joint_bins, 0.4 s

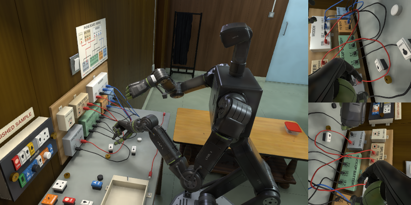R joints 53 20 -46 117 19 -92 -16, 537 -73 234, 60 -39 -70, 55 84 0, 18, tips 15 24 125, 15 71 125, 7 44 74, -10 40 66, -21 39 60. L joints 20 17 -20 116 14 -71 -46, 546 160 119, 64 36 -68, -51 86 -2, 14, tips 15 -26 124, 15 -68 125, 6 -44 74, -10 -40 66, -21 -39 60. Torso joints 421. Base. Camera 241 997 794, 13 -88 -46, -98 -17 5

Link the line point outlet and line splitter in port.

92 155 124 165 89 107 161 43 127 129 128 128 128 128 128 128 128 128 128 128 128 128 128 103 114 112 155 51 101 174 42 128 131 128 127 124 129 128 127 129 128 128 129 128 128 129 127 128 128 128
